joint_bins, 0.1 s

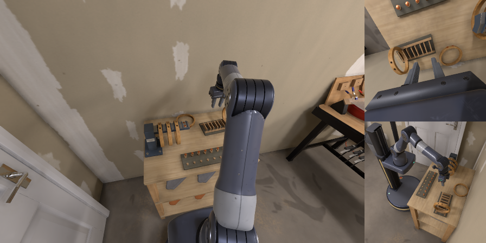R joints 18 43 51 3 79 -23, 624 -166 242, 13 1 -99, -8 100 0, 34. Torso joints 539. Base. Head -10 43. Camera 23 139 711, 72 -12 -68, -17 -99 0

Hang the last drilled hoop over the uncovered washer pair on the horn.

137 132 123 133 124 117 78 128 128 128 128 128 128
